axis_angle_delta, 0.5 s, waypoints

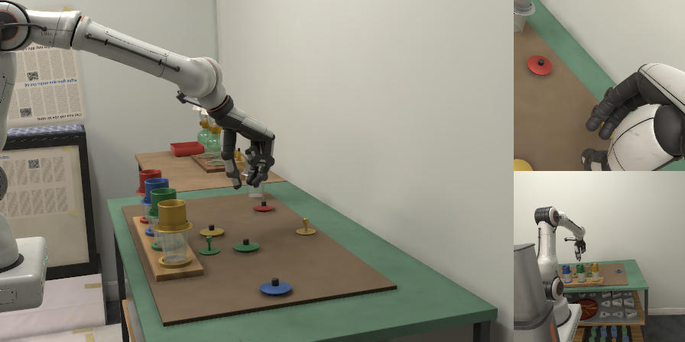R 682 4 932, -2 1 -100, 94 33 -2, 24, tips 21 44 177, 34 89 178, 8 89 178, -14 57 94, -31 56 83. Base. Camera 307 -1441 1270, 26 94 -21, 96 -28 -3

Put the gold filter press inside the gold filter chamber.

position: 14.1 -3.7 -7.4; rotation: -0.05 -0.09 -0.99 11.8; thumb: 0.0 0.0 0.0; index: 0.0 0.0 0.0; middle: 0.0 0.0 0.0; ring: 0.0 0.0 0.0; little: 0.1 -0.1 0.1
base: 0.0 0.0 0.0
